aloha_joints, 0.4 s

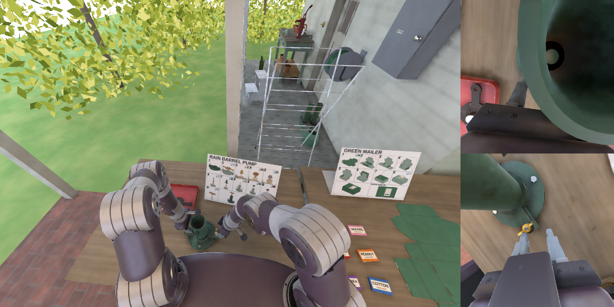R joints -37 36 86 40 66 15 -93, 323 77 59, 1 31 -95, 91 -39 -12, 37. L joints 21 41 64 74 64 13 5, 333 244 61, 0 -22 -98, -100 1 0, 37. Torso joints 822. Base. Camera 23 8 959, 69 6 -72, 9 -100 0
[0.363, 0.720, 1.110, 1.287, 1.115, 0.229, 0.087, 0.40, -0.644, 0.630, 1.507, 0.692, 1.159, 0.270, -1.630, 0.40, 0.822, 0.000, 0.000, 0.000]

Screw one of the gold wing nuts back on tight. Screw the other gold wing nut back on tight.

[0.461, 0.728, 1.121, 1.282, 1.066, 0.227, 0.038, 0.40, -0.744, 0.750, 1.243, 0.862, 1.046, 0.215, -1.429, 0.40, 0.822, 0.000, 0.000, 0.000]
